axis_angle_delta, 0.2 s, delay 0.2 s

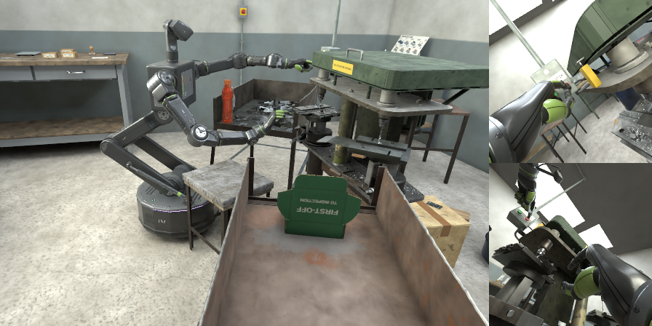R 677 -63 781, 97 23 -1, 1 1 100, 17, tips 15 24 124, 15 69 126, 6 44 74, -10 40 66, -21 39 60. L 758 210 968, 70 9 -71, -70 -9 -71, 0, tips 33 -78 95, 29 -110 121, 6 -40 64, -10 -38 59, -22 -37 55. Base. Camera 763 -1695 1253, -17 89 -41, 98 20 2

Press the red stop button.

right position: 1.2 2.5 1.9; rotation: 0.36 0.93 -0.04 0.1; gripper: 1.7; thumb: 0.0 0.0 0.0; index: 0.0 0.0 -0.1; middle: 0.0 0.0 0.0; ring: 0.0 0.0 0.0; little: 0.0 0.0 0.0
left position: 1.7 0.9 0.1; rotation: -0.37 -0.93 0.01 0.2; thumb: 0.0 0.0 0.0; index: 0.0 0.0 0.0; middle: 0.0 0.0 0.0; ring: 0.0 0.0 0.0; little: 0.0 0.0 0.0
base: 0.0 0.0 0.0
